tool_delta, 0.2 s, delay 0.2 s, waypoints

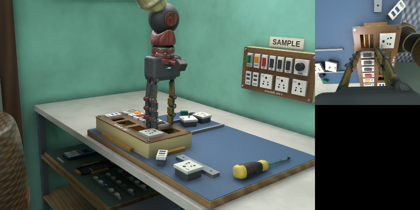R 16 295 984, 0 100 0, -80 0 -60, 52. Camera 380, 1 25 97, 100 -2 0

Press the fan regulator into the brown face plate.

R499499482500501500500
